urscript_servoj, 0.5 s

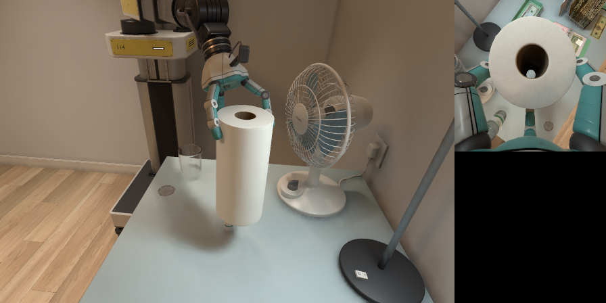R joints -35 143 143 -1 -54 120, 763 496 1054, 49 32 -81, 17 -95 -27, 105, tips 0 -64 147, 60 35 147, -42 24 147. Torso joints 774. Camera 1218 526 1279, -85 -9 -52, -12 99 1
servoj([-0.6128, 0.143, 0.143, -0.0209, -0.9503, 2.0963])
rq_move(66)
set_thumb([0.000, -0.064, 0.147])
set_index([0.060, 0.035, 0.147])
set_middle([-0.042, 0.024, 0.147])
set_torso([0.774])

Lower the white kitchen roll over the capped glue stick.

servoj([-0.6122, 0.119, 0.119, -0.0211, -0.9595, 2.0951])
rq_move(94)
set_thumb([0.000, -0.061, 0.147])
set_index([0.057, 0.030, 0.148])
